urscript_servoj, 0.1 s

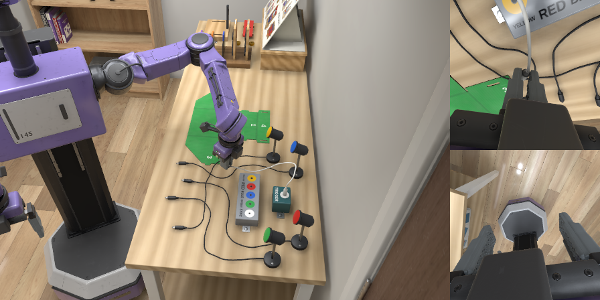R joints 136 22 52 87 105 95 -163, 521 -107 248, 0 0 -100, 0 -100 0, 94. L joints 46 99 126 110 -49 -110 73, 360 495 78, -17 1 -99, 42 -90 -8, 11. Torso joints 692. Base. Camera 1169 121 1013, -65 30 -70, 42 91 0
servoj([2.3821, 0.3804, 0.9023, 1.5183, 1.8363, 1.6647, -2.8391]) # right
rq_move(0) # right
servoj([0.8087, 1.7271, 2.1966, 1.9136, -0.8591, -1.9280, 1.2798]) # left
rq_move(226) # left
set_torso([0.692])
set_base([0.000, 0.000, 0.0000])

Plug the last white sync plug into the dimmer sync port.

servoj([0.8377, 1.6950, 2.2175, 2.0002, -1.0397, -1.8272, 1.4848]) # left
rq_move(252) # left
